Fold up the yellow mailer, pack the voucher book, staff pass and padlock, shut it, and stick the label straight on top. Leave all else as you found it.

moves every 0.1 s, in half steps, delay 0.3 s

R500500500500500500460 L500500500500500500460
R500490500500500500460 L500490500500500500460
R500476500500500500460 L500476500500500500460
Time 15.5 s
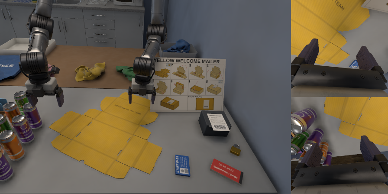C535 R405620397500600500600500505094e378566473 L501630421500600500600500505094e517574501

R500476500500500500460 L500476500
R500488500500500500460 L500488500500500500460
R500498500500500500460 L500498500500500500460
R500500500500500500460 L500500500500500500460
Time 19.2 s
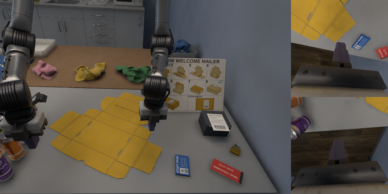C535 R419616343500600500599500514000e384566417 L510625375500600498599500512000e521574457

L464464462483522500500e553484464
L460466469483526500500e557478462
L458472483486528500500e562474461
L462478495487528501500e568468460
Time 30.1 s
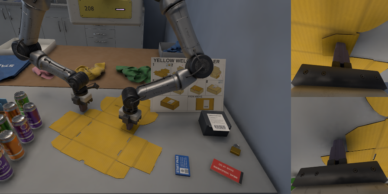C535 R423664440500600500591500458000e352594473 L488663410500600500591500458000e561586431

R519504491
R513502495
R510496497
R511486495
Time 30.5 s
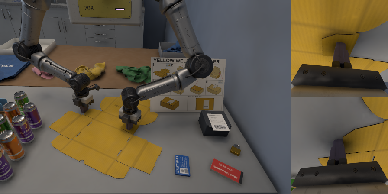C535 R425665439499600500591501458000e354595471 L488663410500600500591500458000e561586431

R513470495
R519460491
R525454489
R532452486
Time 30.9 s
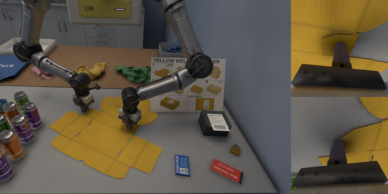C535 R425662439498600500591502458000e354595471 L488663410500600500591500458000e561586431

R544458480
R555468475
R565484471e555530475
R570502467
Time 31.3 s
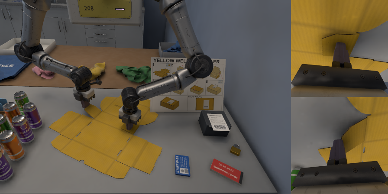C535 R429653437498600500591502458000e357597471 L488663410500600500591500458000e561586431

R562514468
R556524474
R547540479
R533550484 L500508500
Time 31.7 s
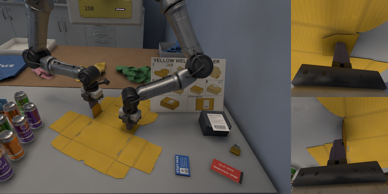C535 R441651432499600500591500458000e365601467 L488663410500600500591500458000e561586431

R519548491 L511478495
R509536494 L525446489
R504520498 L544428480
R500502500 L549432476500500500530e553452491
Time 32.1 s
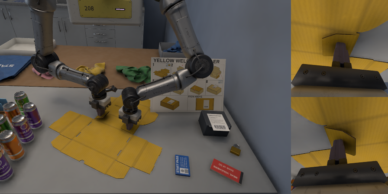C535 R450660428499600500591501458000e376605464 L488663410500600500591500458000e561586431

R488474506e480496500 L533442484e537462490
R473446513 L510454493
R456434520 L496474502
R452436522500500500530
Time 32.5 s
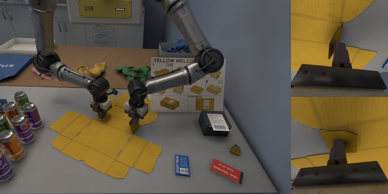C535 R450661428500600500591500458000e377605463 L497648406500600500591500458000e571577429

R470444515
R489454505
R501472498
hold
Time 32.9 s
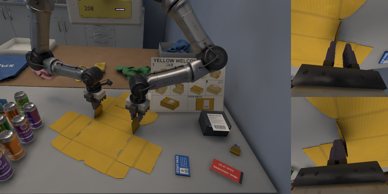C535 R443649431500600499591500458000e370603466 L496645407500600500591500458026e572576429

hold
hold
hold
hold
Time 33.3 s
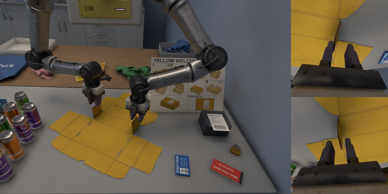C535 R442644431500600499591500458030e369603466 L497645407500600500591500458030e572576429

hold
hold
R502502501
hold
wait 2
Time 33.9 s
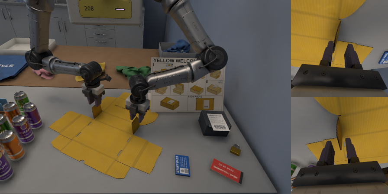C535 R442645431500600499591500458030e369603466 L497645407500600500591500458030e572576429

R500518500 L500518500
R502538501500500500470e498500496 L500538500500500500470
R502550501 L499550502
R500546500 L506556499
R500528500 L503538500
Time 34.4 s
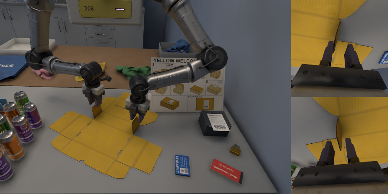C535 R443646431500600499591500458030e369603467 L497646406500600500591500458030e572577429

hold
hold
hold
hold
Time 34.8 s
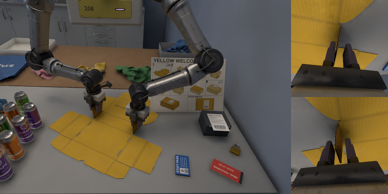C535 R443655432500600500591500458024e369603466 L497655407500600500591500458018e569580430

R494502501
hold
hold
R484500484502494504500 L500498493500494497500
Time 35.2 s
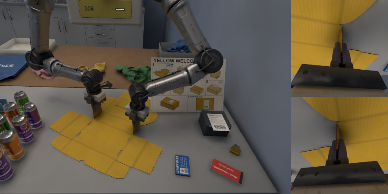C535 R443654431501600499591499458002e369603466 L496655407499600500591501458002e569580430

R473498466502488504500 L495498487500488497500
R464498450502482504500 L488498482500482497500
R462500443500480503500 L487498481497480498500
R461502438500476503500 L486498482498476496500
R458500431500474503500 L484498484498472496500
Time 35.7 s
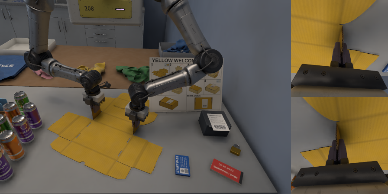C535 R441654427501600499593499463002e366602461 L495654406498600501593502463002e568581430

R455500421502468504500e471482427 L479500485500468497500
R457500415500464503500e471480423 L479500488500464497500
R466500414500462503500e479480423 L479500495500460497500
R474500420499458504500 L484498506500458497500
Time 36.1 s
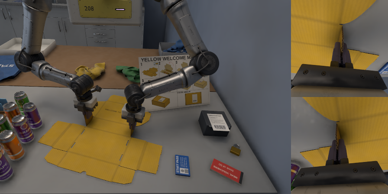C535 R435654416501600499598498478002e362601454 L491654403499600501598501478002e565583430

R491500437499458504500 L493498524500456497500e494516523
R507500459499460504500 L505500541500458497500e507512535
R524500487499468502500 L520500554500468497500e520508541
R532502510499478502500 L531500557500476497500
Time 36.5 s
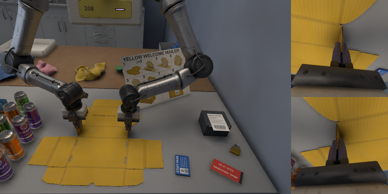C535 R429654399501600500600499505002e357597438 L487654402499600500600501505002e560587432

R534502524500486503500 L534500556501484498500
R531500529500490503516 L533500550502490497516
R519500518 L524500532
R504500508
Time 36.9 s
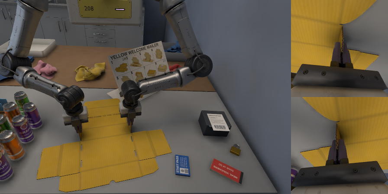C535 R434654396501600500596499529002e361597432 L489654413499600499596502529002e565589442

hold
L503498500
hold
R501494498499500502482 L503494500500498500482
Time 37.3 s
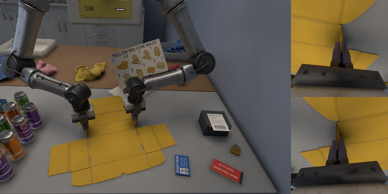C535 R437654399501600500595499532009e363598433 L493654418499600500595501532008e568588445

R499462494 L510462493
R496434485500500500500 L524434483
R487448449 L559450456e548454485
R477482412 L589488431
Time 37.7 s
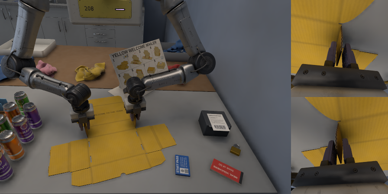C535 R437653399500600500595500532018e363598432 L493653418500600500594500533018e569587445

R475508391 L596518407
R479516389 L579530397
R488524390 L554540386
R499530388 L542546380e472498446
